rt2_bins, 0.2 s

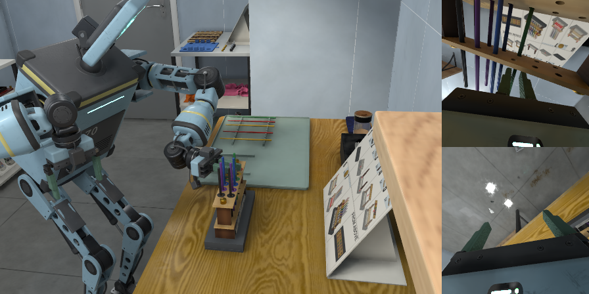R 379 -329 233, 0 0 -100, 25 97 0, 110. L 658 6 178, 100 0 0, 0 100 0, 18. Base. Camera 1217 -954 804, -48 76 -45, 86 51 -5

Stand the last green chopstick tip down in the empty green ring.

0 128 128 128 128 128 128 0 115 130 128 128 128 128 214 128 128 128
